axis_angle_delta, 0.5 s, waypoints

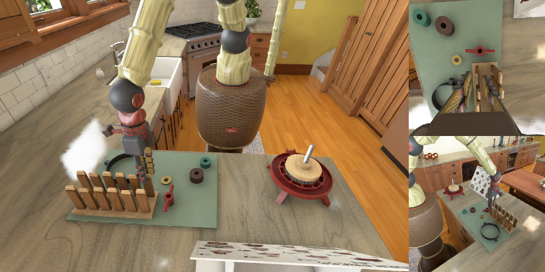R 578 -322 140, 0 0 -100, 100 -4 0, 28. Base. Camera 1028 -127 653, -79 -1 -62, -2 100 1

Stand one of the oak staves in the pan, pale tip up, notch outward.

position: 0.0 0.0 -2.3; rotation: 0.33 0.94 -0.10 0.1; gripper: 0.0
base: 0.0 0.0 0.0
